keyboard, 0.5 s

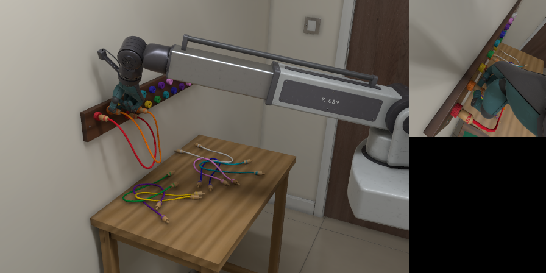R -264 469 1186, -50 85 -15, 31 33 89, 0, tips 16 37 105, 19 60 103, 7 33 70, -8 29 64, -17 31 56. Base. Camera 784, 0 42 91, 100 -1 0

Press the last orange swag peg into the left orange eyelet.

> d32 r7 s11 q1 l2 z2 thumb 0 -11 4 index -1 11 3 middle 0 0 3 ring 0 0 3 little 1 0 0
